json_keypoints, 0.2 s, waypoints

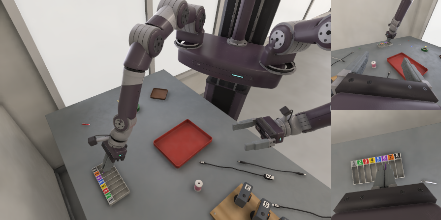R 620 -242 874, 45 -20 -87, -38 -93 1, 6. L 334 166 1022, 61 -77 -19, -79 -59 -16, 94. Base. Camera 833 146 1541, -63 -37 -69, -51 86 1
{"right": {"points": [565.5, -218.7, 978.8, 624.7, -230.2, 874.2, 614.9, -254.2, 874.5]}, "left": {"points": [261.3, 259.2, 1044.2, 288.8, 133.0, 1013.0, 379.4, 199.8, 1031.0]}, "base": [0.0, 0.0, 0.000]}

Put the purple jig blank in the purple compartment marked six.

{"right": {"points": [566.5, -218.3, 963.6, 625.0, -232.4, 859.3, 617.5, -250.9, 859.5]}, "left": {"points": [261.2, 259.1, 1044.1, 288.7, 133.0, 1012.9, 379.3, 199.7, 1031.1]}}
